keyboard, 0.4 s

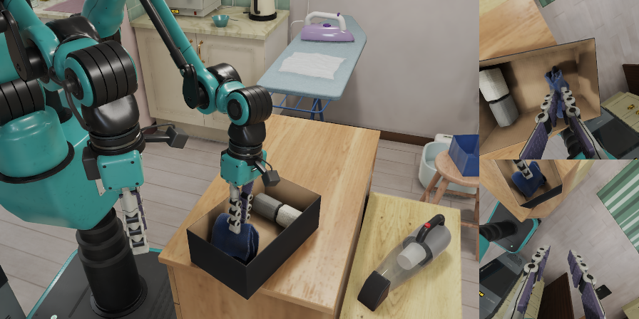R -171 459 476, 0 100 0, 22 0 -97, 39. L -26 618 658, -11 98 -13, -63 -17 -75, 7. Camera 715, -2 57 82, 100 4 0

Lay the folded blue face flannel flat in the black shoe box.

L> d20 f30 w24 x3
